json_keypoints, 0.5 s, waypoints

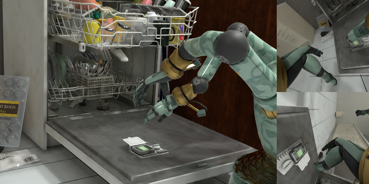R 474 10 130, 56 -34 -76, 52 85 0, 31, tips 13 10 104, 12 69 105, 5 37 62. L 407 178 234, 0 0 -100, -100 0 0, 81, tips 13 10 103, 18 -89 104, 3 -90 105. Camera -24 1237 550, 40 -88 -24, -90 -43 6
{"right": {"points": [407.1, 51.6, 220.9, 461.0, -11.1, 130.3, 487.4, 32.1, 130.2], "thumb": [12.7, 9.7, 104.5], "index": [12.2, 68.8, 105.4], "middle": [5.0, 36.8, 62.2]}, "left": {"points": [407.4, 178.4, 354.1, 356.9, 178.1, 234.2, 457.5, 178.2, 234.0], "thumb": [12.7, 10.3, 103.3], "index": [17.8, -89.0, 104.3], "middle": [3.5, -89.5, 105.3]}}

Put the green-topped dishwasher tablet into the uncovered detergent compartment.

{"done": true}
